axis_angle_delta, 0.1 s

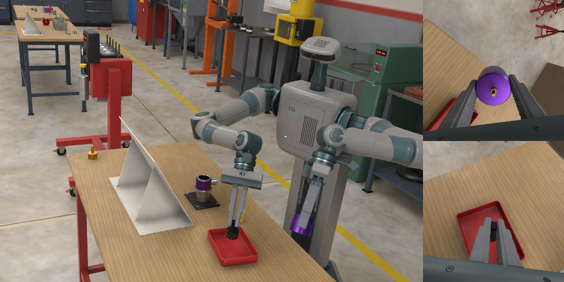R 743 190 105, 50 32 -80, 54 -84 0, 11. L 713 405 202, 53 14 -84, 73 43 53, 57. Base. Camera 1652 908 850, -68 -63 -38, -70 71 8

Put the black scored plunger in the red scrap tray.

right position: 0.0 0.0 -1.5; gripper: 0.0
left position: 0.0 0.0 0.0; gripper: 4.7
base: 0.0 0.0 0.0
